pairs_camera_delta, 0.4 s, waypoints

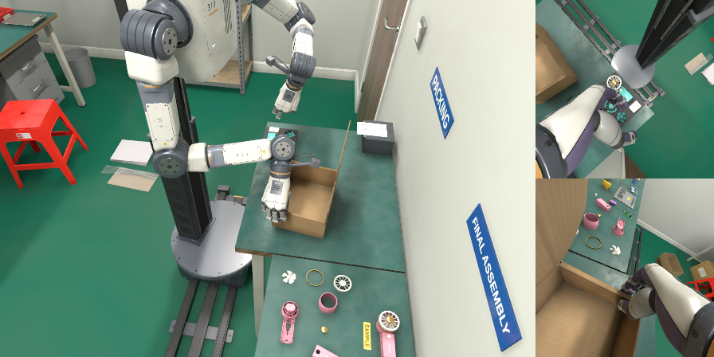R 52 116 1116, 15 65 75, -33 74 -58, 5, tips 15 36 124, 20 55 125, 4 56 125, -13 57 120, -29 53 110. L 49 -279 1328, -4 -6 100, 38 -93 -4, 48, tips 15 -15 124, 24 -78 126, 6 -78 125, -10 -40 66, -22 -39 59. Base. Camera 965, 1 -68 -73

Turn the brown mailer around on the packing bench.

R: position x=+0 y=+0 z=+0 rotation rx=+0.1 ry=+0.0 rz=+0.1 grip=+18 thumb thumb_x=+0 thumb_y=-12 thumb_z=+0 index index_x=+0 index_y=+13 index_z=+0 middle middle_x=+0 middle_y=+13 middle_z=+0 ring ring_x=+0 ring_y=+10 ring_z=+1 little little_x=+1 little_y=+17 little_z=+0 | L: grip=+1 thumb thumb_x=+0 thumb_y=+0 thumb_z=+0 index index_x=+0 index_y=+0 index_z=+0 middle middle_x=+0 middle_y=+0 middle_z=+0 ring ring_x=+0 ring_y=+0 ring_z=+0 little little_x=+0 little_y=+0 little_z=-1 | base forward=+0 left=+0 turn_left=+0.0
